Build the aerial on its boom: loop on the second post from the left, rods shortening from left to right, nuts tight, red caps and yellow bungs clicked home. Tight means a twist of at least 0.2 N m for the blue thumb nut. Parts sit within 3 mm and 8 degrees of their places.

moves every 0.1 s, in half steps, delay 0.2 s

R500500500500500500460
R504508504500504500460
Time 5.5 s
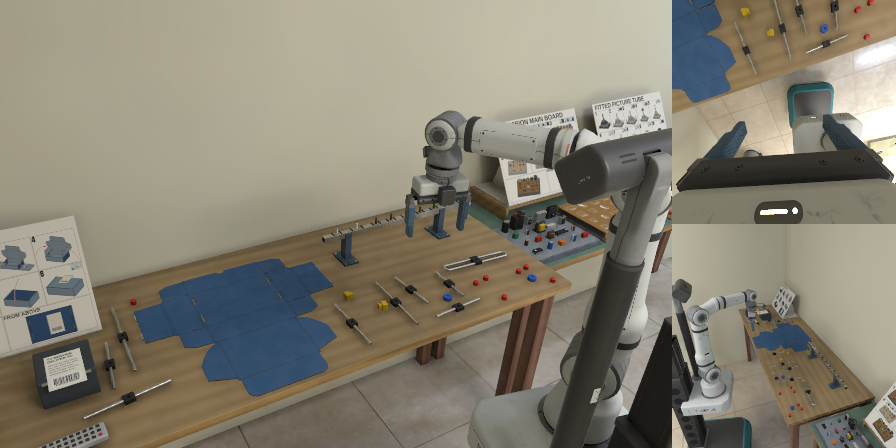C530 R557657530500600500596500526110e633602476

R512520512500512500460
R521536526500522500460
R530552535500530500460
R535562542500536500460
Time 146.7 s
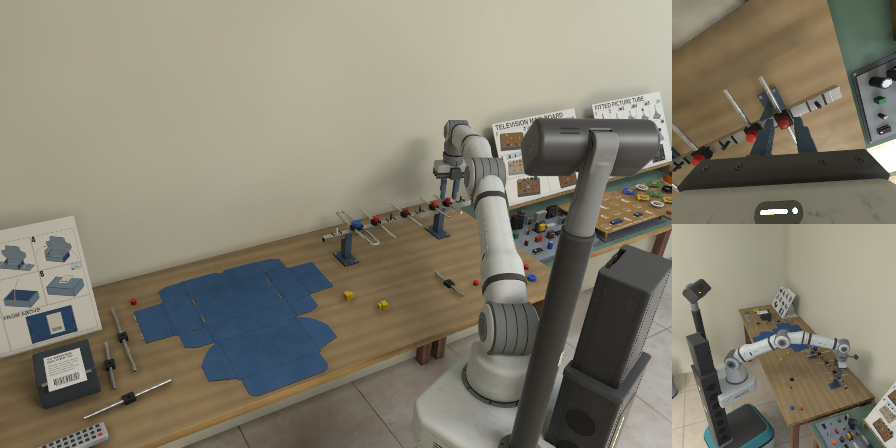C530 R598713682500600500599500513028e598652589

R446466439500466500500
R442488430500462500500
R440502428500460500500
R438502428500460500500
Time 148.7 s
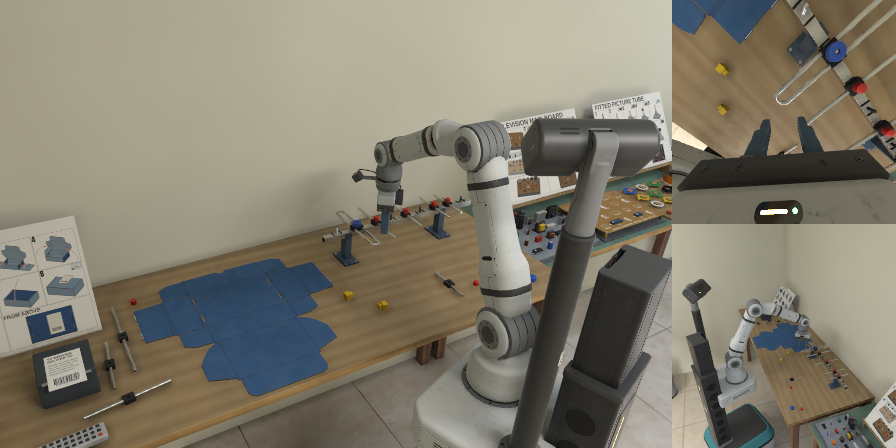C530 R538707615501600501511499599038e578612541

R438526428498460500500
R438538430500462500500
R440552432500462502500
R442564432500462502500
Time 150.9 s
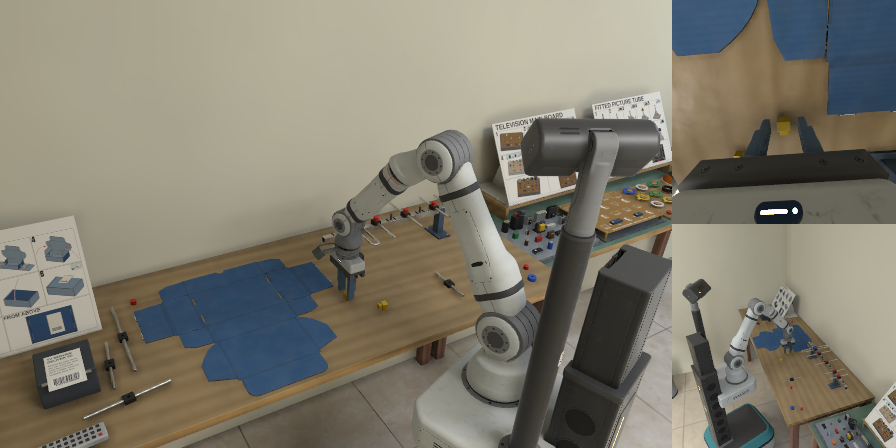C530 R511742585500600500451500587038e559618539

R500500500
R500498500500500500471
R500498500
hold
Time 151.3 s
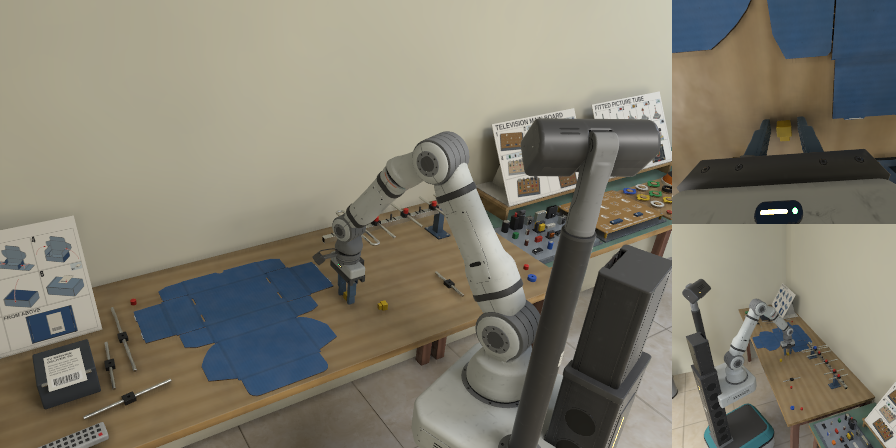C530 R511745585500600500451500587038e558619541

hold
hold
hold
hold
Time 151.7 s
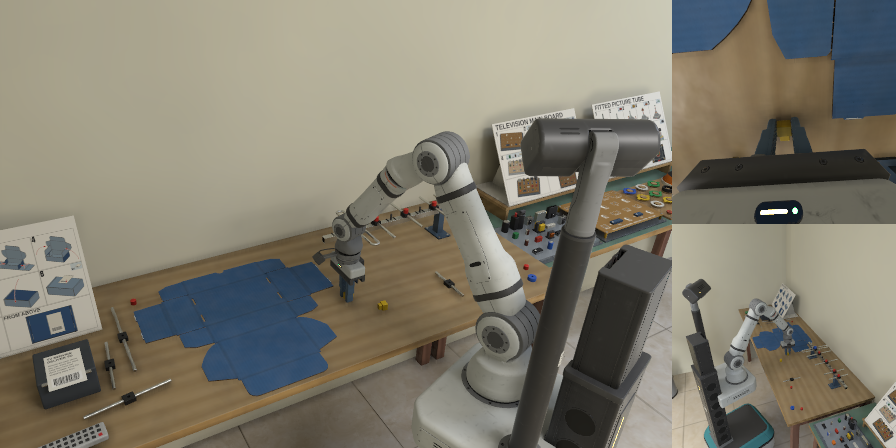C530 R511745585500600500451500587020e558619541

hold
R500480500
R498456504
R492430514
R485416526
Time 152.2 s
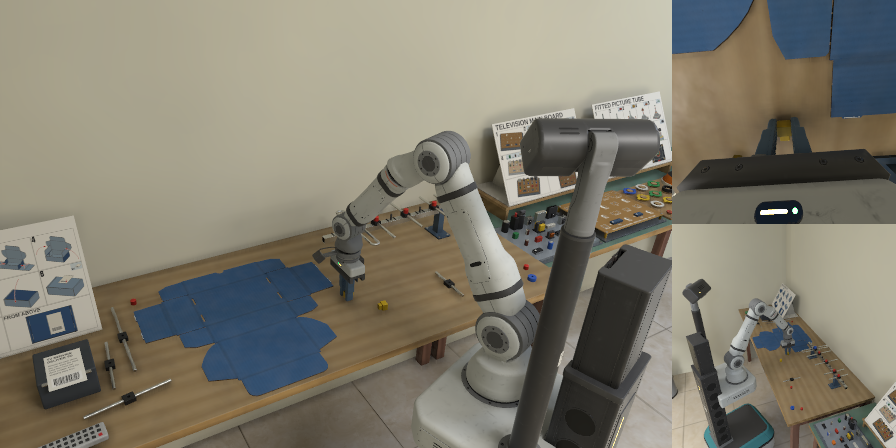C530 R511743585500600500451500587019e558619540

R475412543
R467416555
R460422565
R456426569
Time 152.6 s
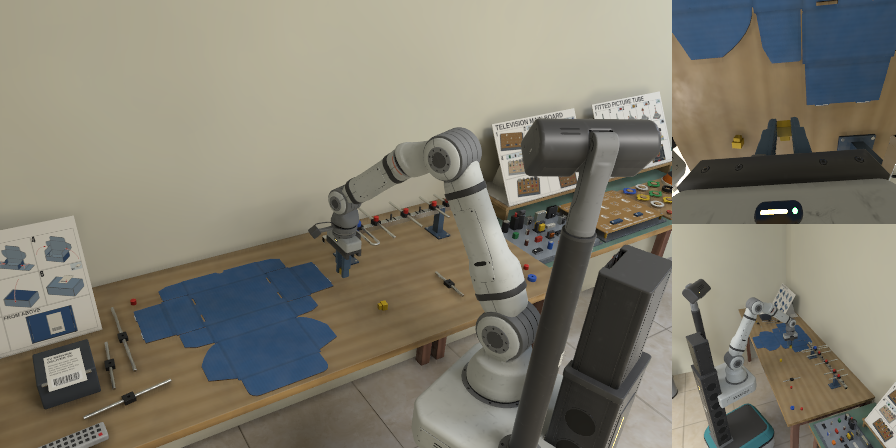C530 R508726592500600500451500587019e563615537

R454432573
R452446579500502500500
R448468587
R448496587
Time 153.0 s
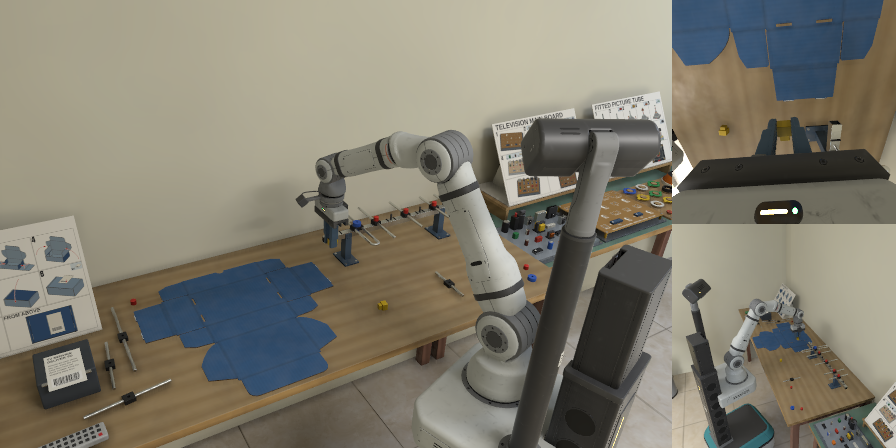C530 R499711606500600500451500587019e560619542

R458536569
R473566545
R487572522
R496558506
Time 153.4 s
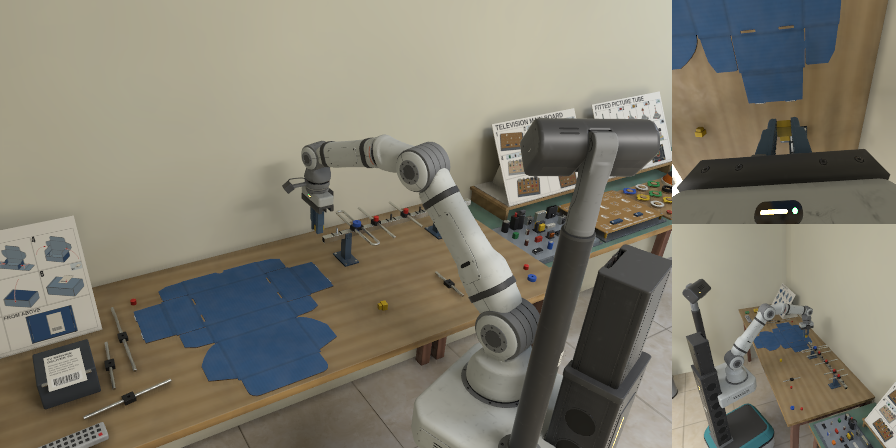C530 R490712621501600499452501588019e551630554

R500536500
R502522498
R502512500
R500506500
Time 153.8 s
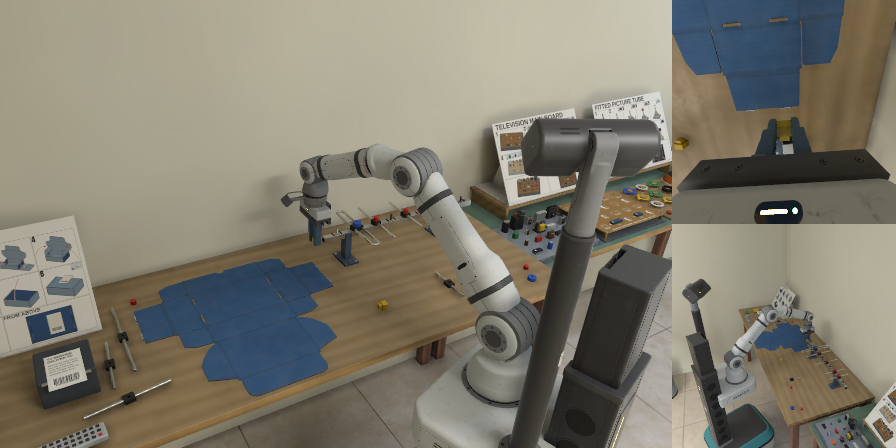C530 R489723623500600500452500588019e548635557

R500504500
hold
hold
hold
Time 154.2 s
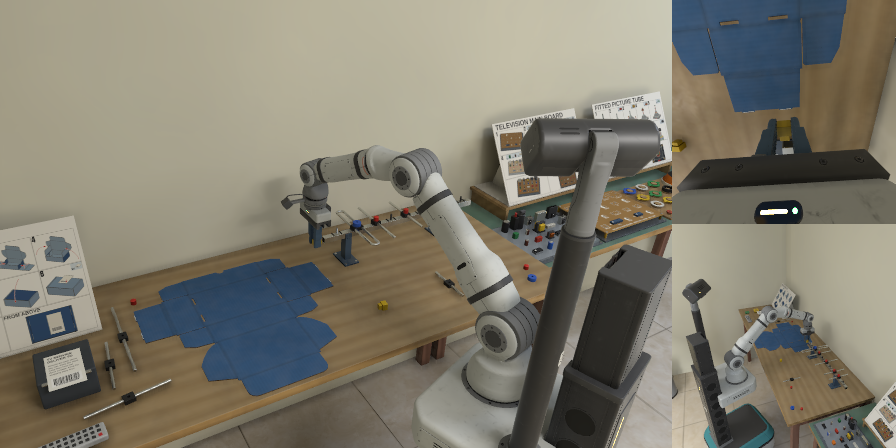C530 R489725623500600500452500588019e548636558

R504498504
R506498510
R508498510
R506500506
R508500504
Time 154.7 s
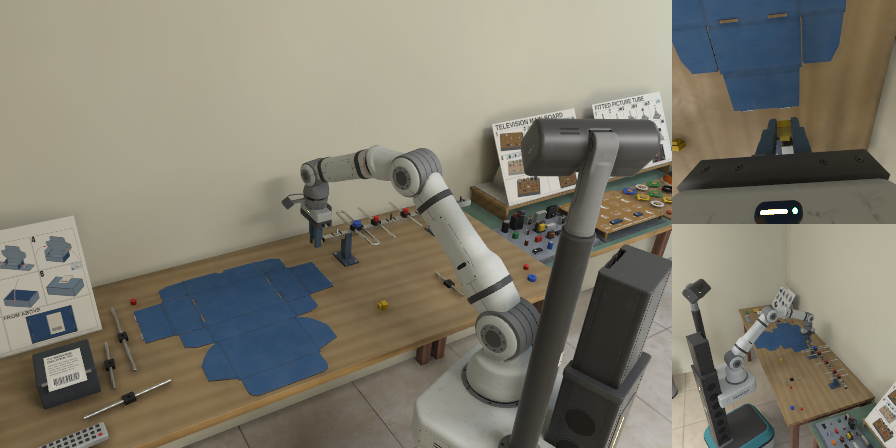C530 R489724624500600500452500588019e548636558

R510500506
R512498506
R514498506
R520498511
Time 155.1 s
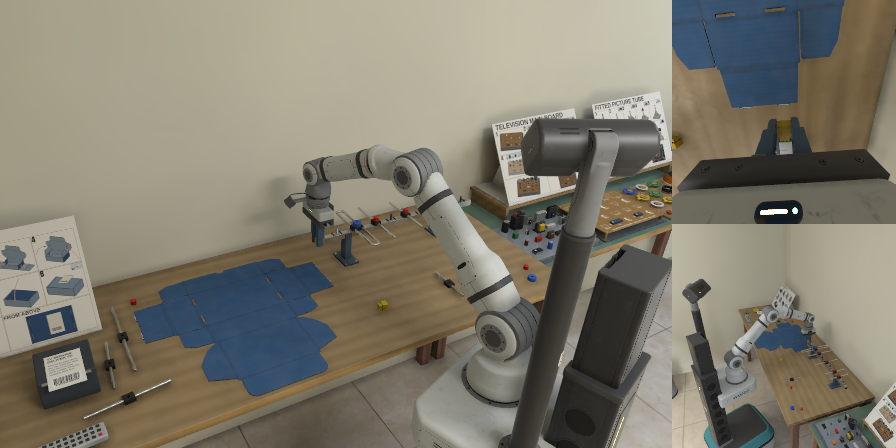C530 R491725625500600500452500588019e549636559

R528498513
R526500513
hold
hold
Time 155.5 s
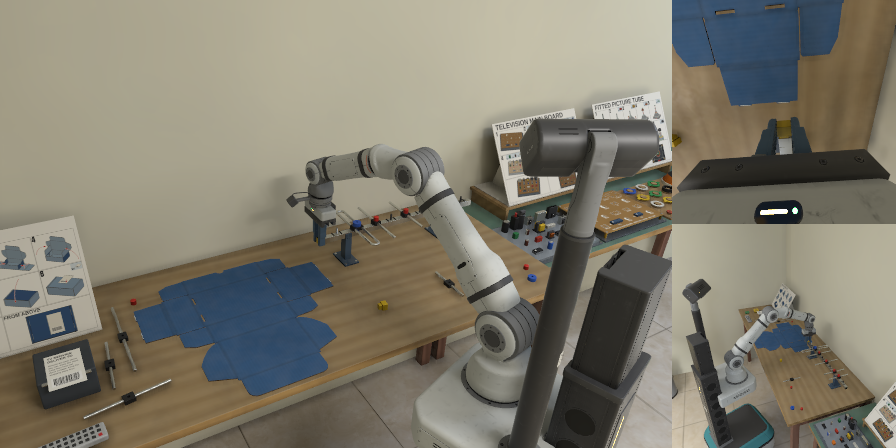C530 R493725626499600499452500587019e550635559

R512500506
R508500502
R502498500
R498498498
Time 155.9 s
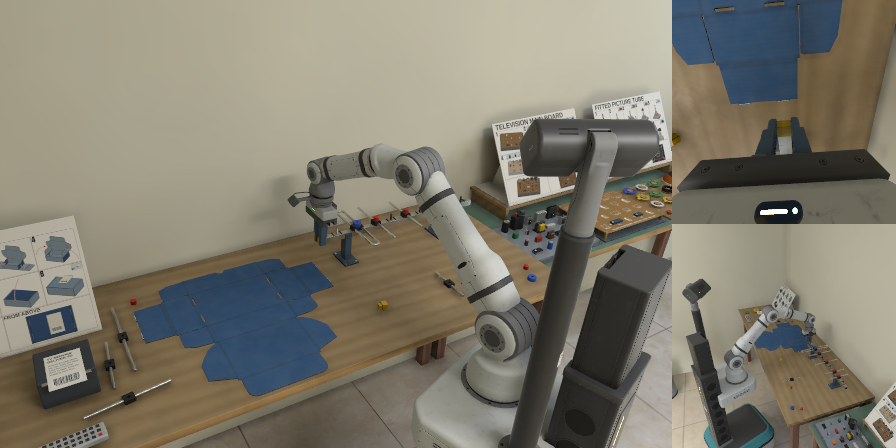C530 R493725626499600499452500587019e550635559

R496498496
hold
hold
R496498496500500502513
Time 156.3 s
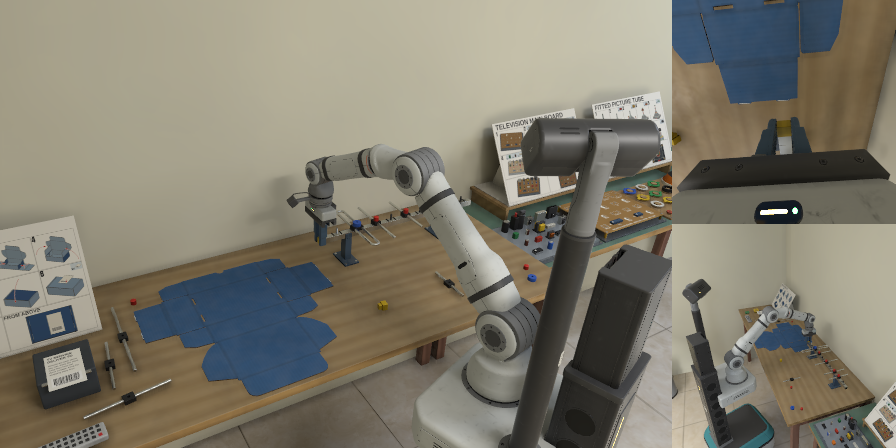C530 R493725626501600500452500588019e549636559

hold
hold
hold
hold
hold
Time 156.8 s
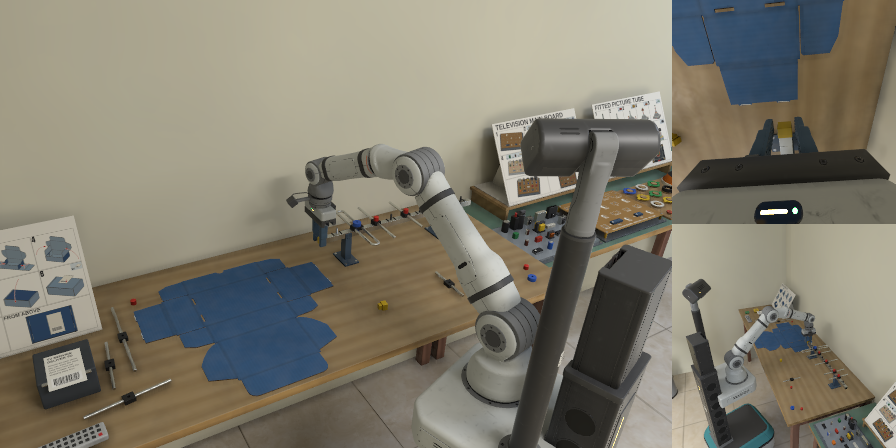C530 R492724626500600500452500587032e549635559

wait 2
R500498500
R500488500e500490500
R500474500e500476500
R500460500e500462500
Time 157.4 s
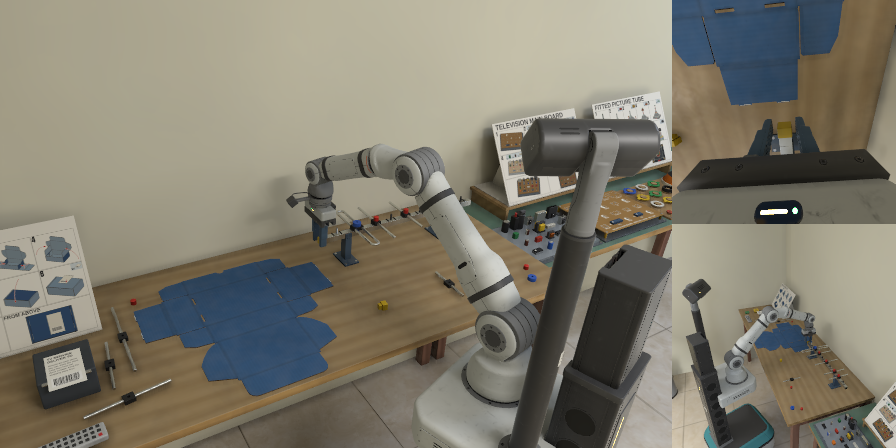C530 R492724626500600500452500588032e549635559

R502452500e500456500
R500448500e500454498
R500450500e500456498
R500456500e500458500
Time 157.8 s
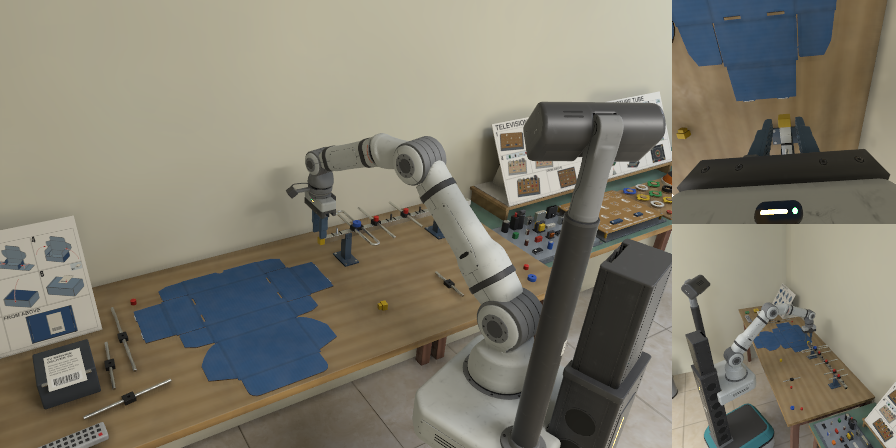C530 R492716626500600500452500588032e549629559

R500460500e500458500
R502458500e500458500
R500458498e500458500
R500458500e500458500
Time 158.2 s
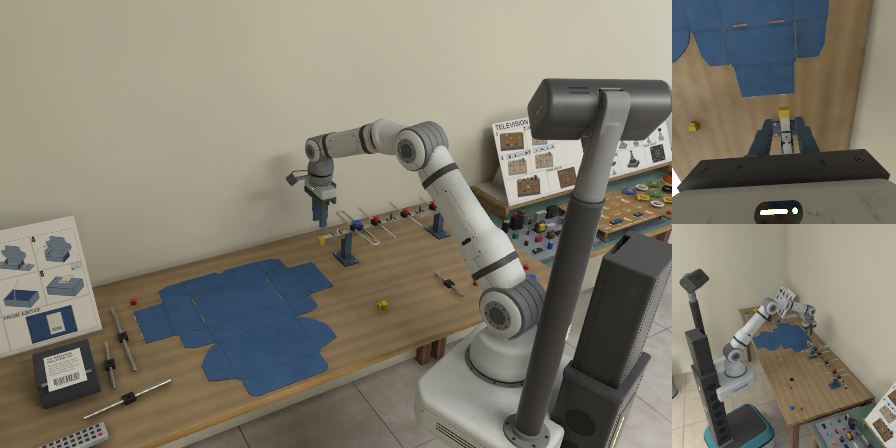C530 R492706626500600500452500588032e550620559

R500458500e498458500
R500458500e500458500
R502458500e500458500
R500458500e500458500
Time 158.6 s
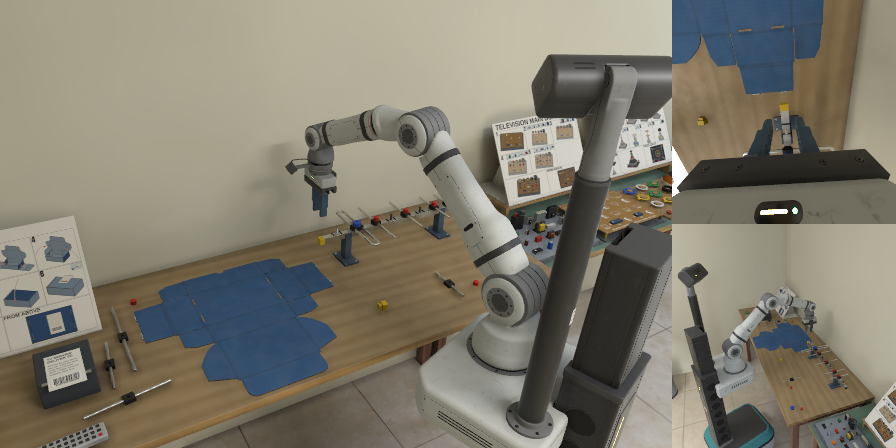C530 R492698626500600500452500588032e550611559

R500458500e500458500
R500458500e498458500
R500462498e498458500
R500470500e498462502
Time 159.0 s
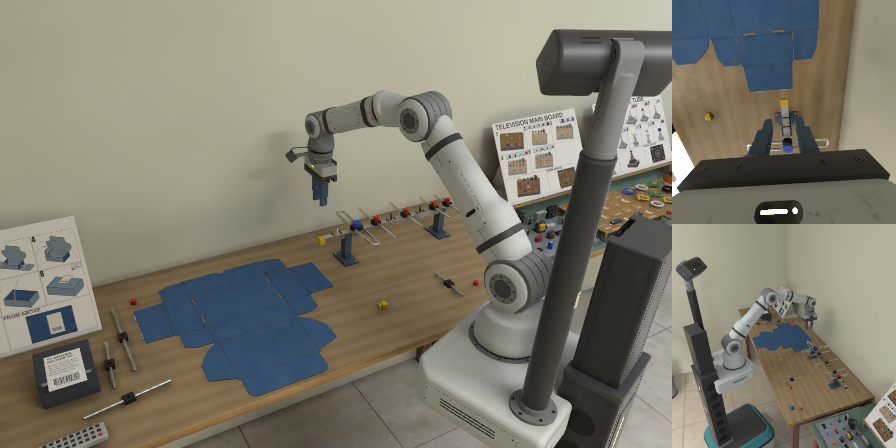C530 R492689626500600500452500588032e550602559

R500484500e498476502
hold
hold
hold
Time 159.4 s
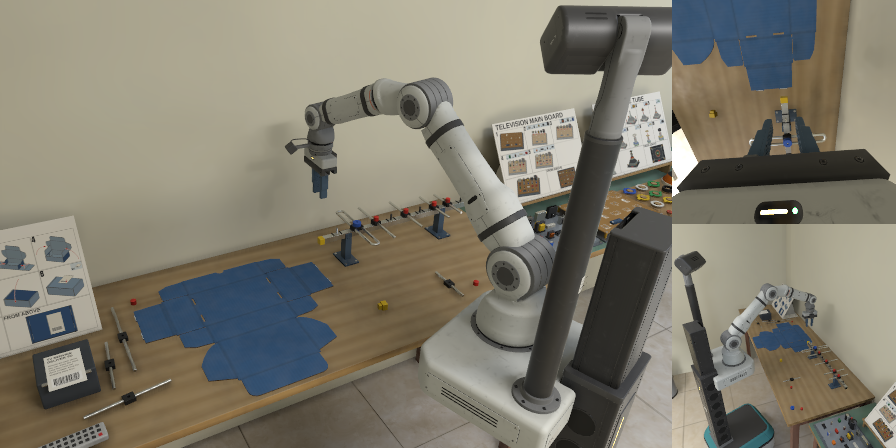C530 R492684626500600500452500588032e549595559

hold
hold
B500500505
B500500518
R500498498 B500500538
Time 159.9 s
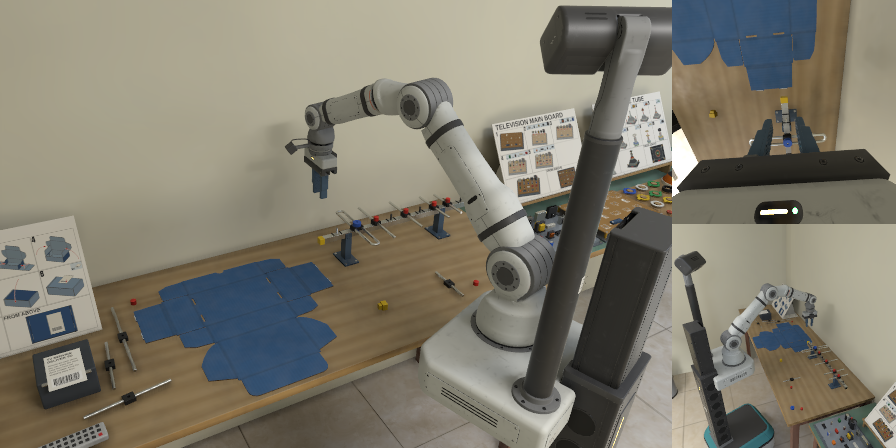C530 R492684626500600500452500588032e549595559

R498498496 B500500558
R496500496 B500501574
B500502585
R498500498 B501504589
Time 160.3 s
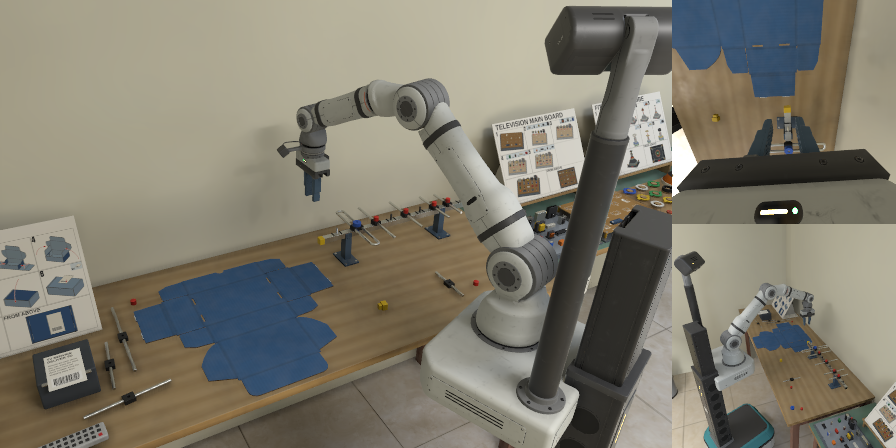C530 R485684619500600500447500584032e546595555

B502506585
B502508573
R501500502 B502510554
B502512531
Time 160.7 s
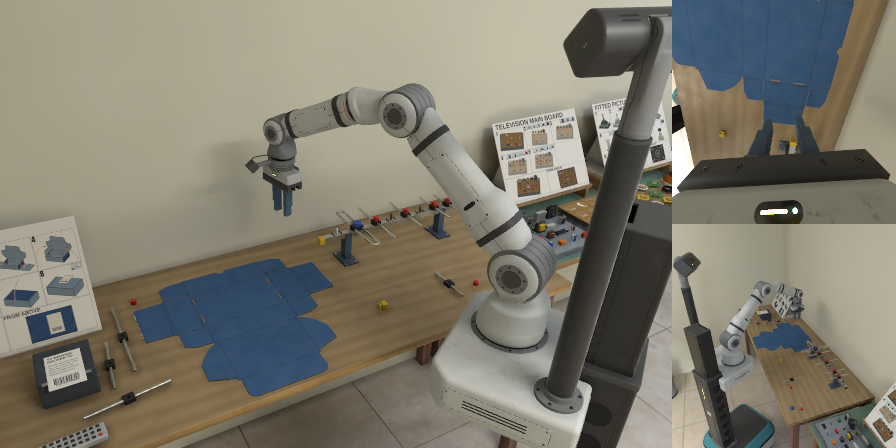C530 R465684596500600500432500574032e537595545

R503500503 B507514514
R503498503 B516514507
R497500501 B522514497
B520513487
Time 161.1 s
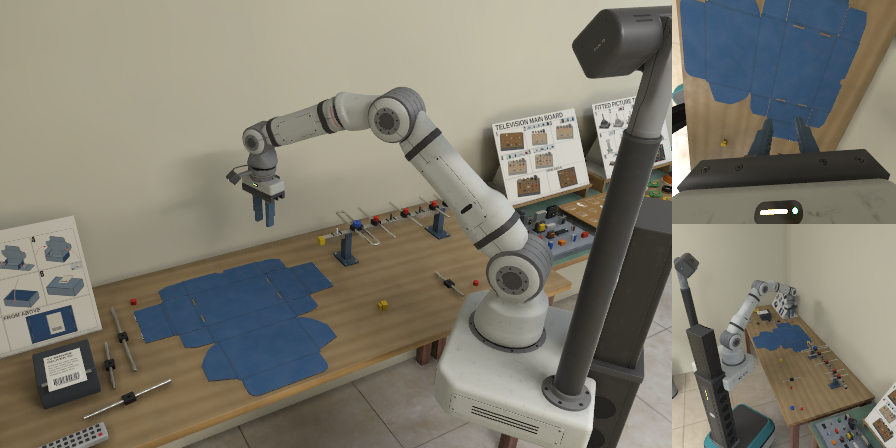C530 R455684583500600500425500567032e531595539

B512513483
hold
hold
hold
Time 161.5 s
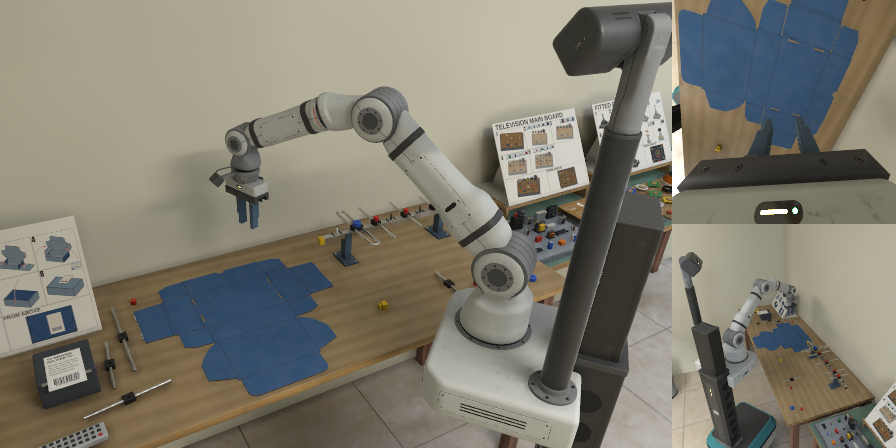C530 R447684583500600500424500565032e524595540

hold
hold
hold
hold
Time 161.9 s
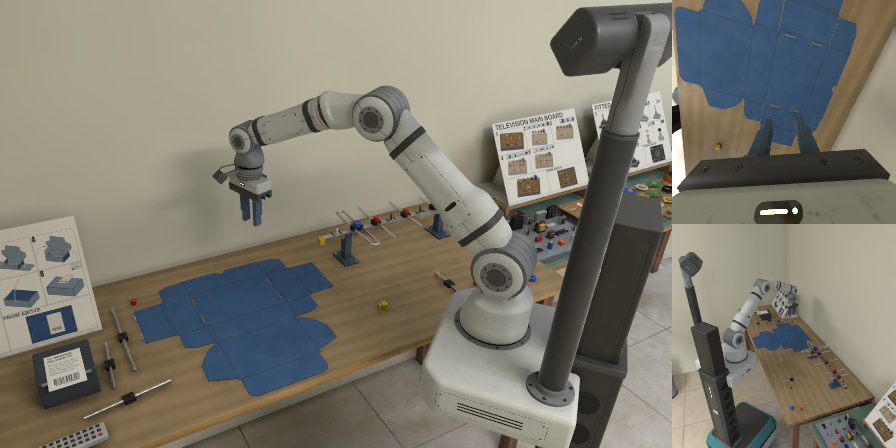C530 R448684585500600500425500567032e525595541

hold
R509504499500508500506 B500500500
R518508498500520500500
R529510496500532500500
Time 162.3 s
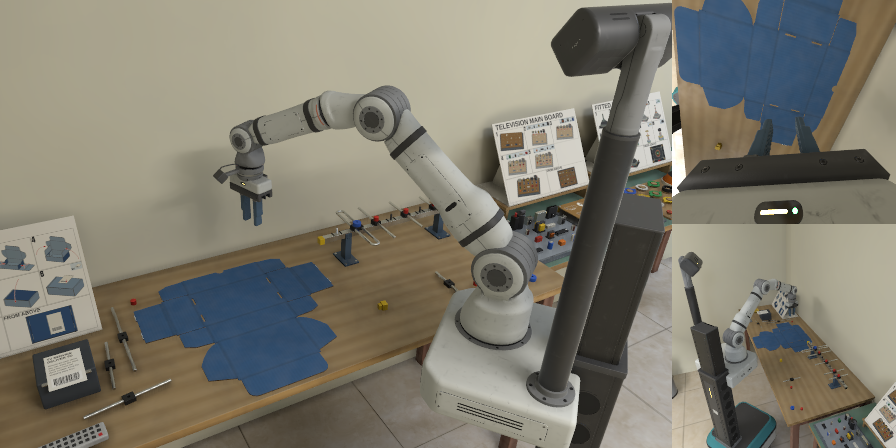C530 R449684585500600500426500567032e525595541

R536514496500540500500
R540518496500546500500
R544520496500548500500
R544520496500550500500
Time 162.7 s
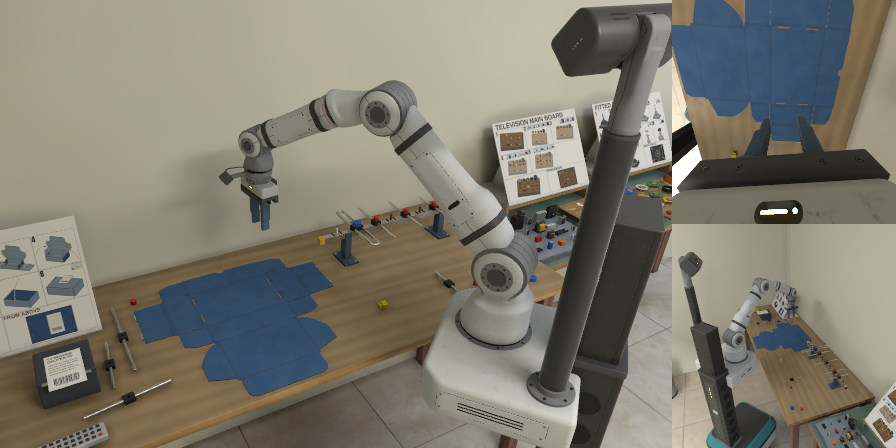C530 R455687585500600500444500583038e528592540

R543520495498550499500
R543518495498550499500
R544518496500550500500
R544520496501548498500
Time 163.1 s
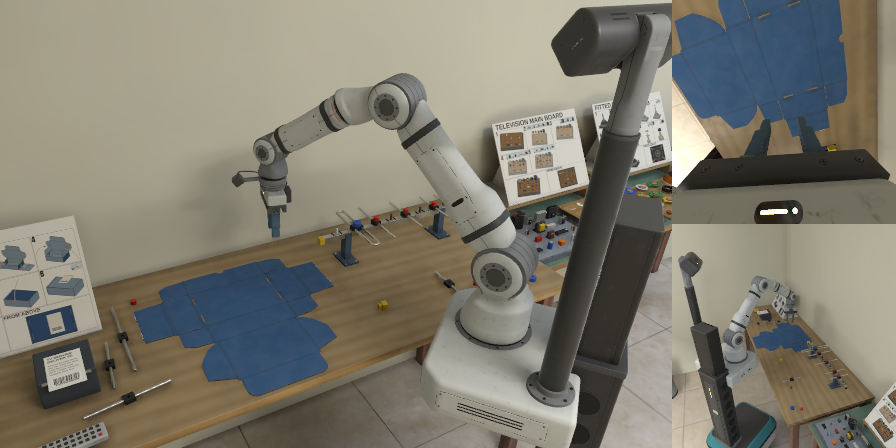C530 R463691584499600500476500597038e532588540

R543518495501548498500
R543520495500550500500
R544520496500550500500
R544518496500550500500
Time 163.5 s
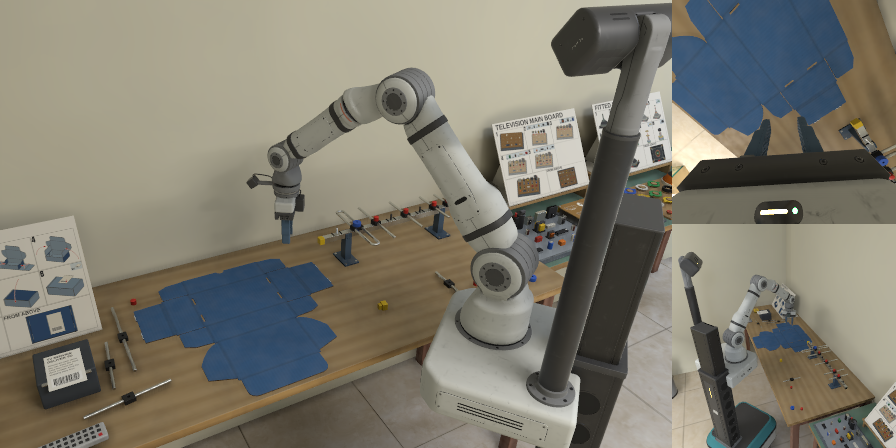C530 R472695583500600500511500599038e536585539

R542518497498548499500
R543520495498548499500
R544520496500550500500
R544518496500550500500
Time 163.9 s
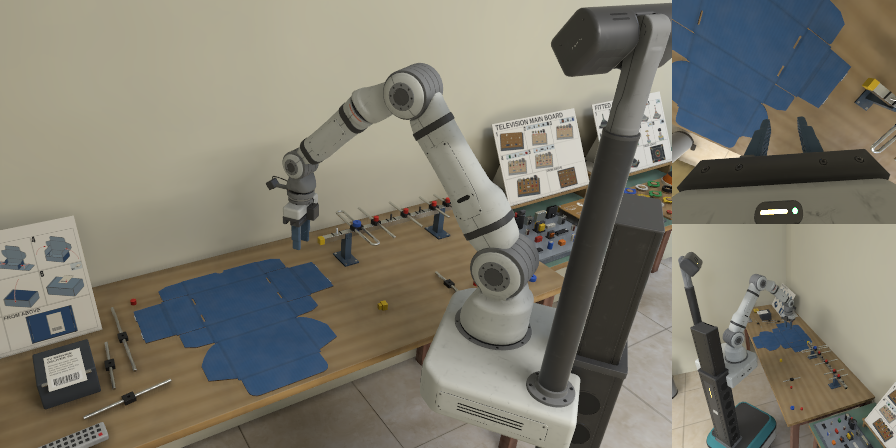C530 R481700582500600500545500589038e540583539

R543518495500548500500
R542520497500548500500
R543520495501550498500
R544518496499550497500
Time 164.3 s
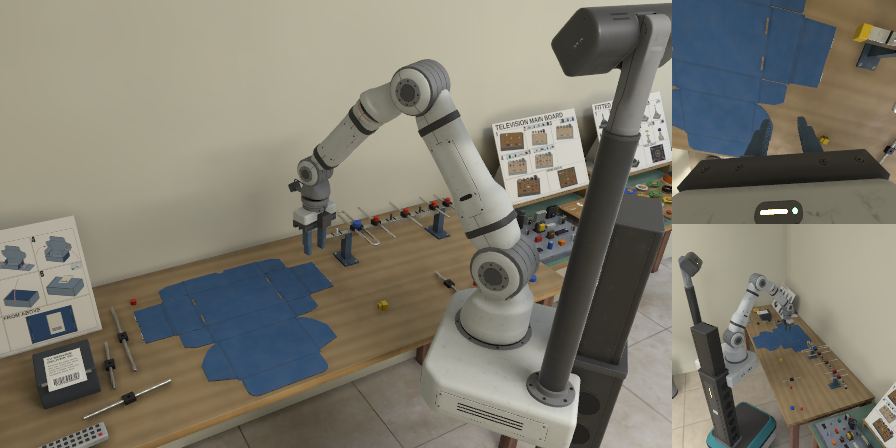C530 R490704581499600500573501569038e543581540

R543520495498550499500
R543520495500550500500
R543520495500548500500
R543518495500548500500
